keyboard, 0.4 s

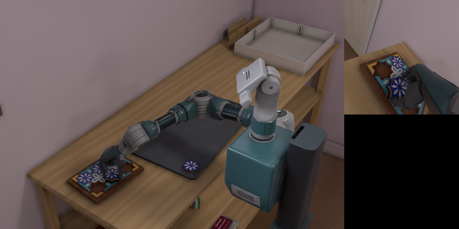R -234 1204 1319, -2 100 1, -95 -2 32, 34, tips 15 13 124, 15 80 125, 6 45 62, -10 43 56, -22 42 51. Base. Camera 2091, 0 58 82, 100 0 0

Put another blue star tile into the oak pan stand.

> f5 i1 e1 x15
